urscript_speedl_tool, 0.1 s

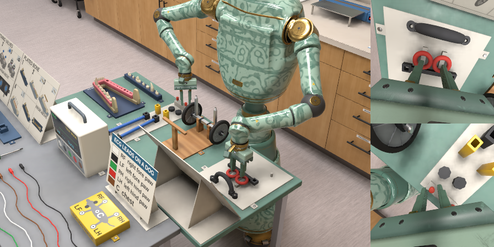R -18 1156 1888, 1 97 -26, -100 0 -3, 26. L 189 1151 1353, 0 100 -1, -62 0 78, 42. Base. Camera 1202, -1 56 83, 100 2 0

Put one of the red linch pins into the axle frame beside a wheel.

speedl(in_tool([0.000, -0.005, 0.003, 0.01, -0.04, -0.04]), a=5) # right
rq_move(255) # right
speedl(in_tool([0.000, 0.000, 0.000, 0.00, 0.00, 0.00]), a=5) # left
rq_move(157) # left
set_base([0.000, 0.000, 0.00])
